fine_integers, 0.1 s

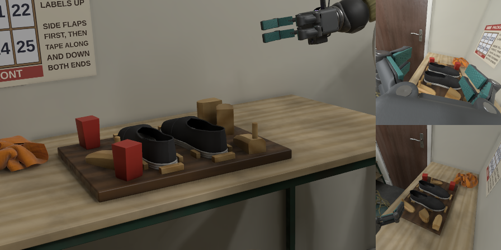R 618 -183 269, 12 99 -7, 98 -13 -12, 112. Camera -215 736 392, 76 -59 -26, -62 -78 -5
61786,-18306,26885,-14031,-11005,-11806,11194

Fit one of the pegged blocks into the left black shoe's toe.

61773,-18239,26854,-14031,-11005,-11806,7191
